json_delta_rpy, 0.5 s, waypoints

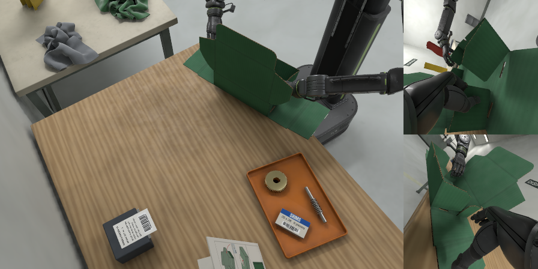R 515 -165 830, 32 24 -92, 39 85 36, 81, tips 12 -11 103, 18 88 105, 3 90 105, -10 91 102, -24 88 86. L 477 173 825, 44 -10 -89, 1 99 -10, 0, tips 21 -37 103, 17 -45 105, 4 -39 103, -9 -35 100, -23 -48 91. Base. Camera 1035 694 1872, -21 -45 -87, -85 52 -6

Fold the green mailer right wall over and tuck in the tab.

{"right": {"position": {"x": 66.3, "y": 4.1, "z": 8.6}, "rotation": {"roll": -10.7, "pitch": 13.7, "yaw": -19.7}, "thumb": {"thumb_x": 0.0, "thumb_y": 0.1, "thumb_z": 0.0}, "index": {"index_x": 0.1, "index_y": 1.4, "index_z": -0.9}, "middle": {"middle_x": 0.8, "middle_y": 0.7, "middle_z": 0.2}, "ring": {"ring_x": -0.2, "ring_y": -0.7, "ring_z": -0.1}, "little": {"little_x": 0.0, "little_y": -0.1, "little_z": 0.0}}, "left": {"position": {"x": 0.1, "y": -1.4, "z": -9.0}, "rotation": {"roll": -0.3, "pitch": 0.0, "yaw": -0.3}, "thumb": {"thumb_x": -1.1, "thumb_y": -35.3, "thumb_z": -24.1}, "index": {"index_x": -1.1, "index_y": 21.4, "index_z": -11.1}, "middle": {"middle_x": 0.0, "middle_y": 4.9, "middle_z": -2.6}, "ring": {"ring_x": 0.0, "ring_y": 0.1, "ring_z": -0.1}, "little": {"little_x": 0.1, "little_y": 0.0, "little_z": 0.0}}, "base": {"forward": -0.1, "left": 0.0, "turn_left": 0.0}}
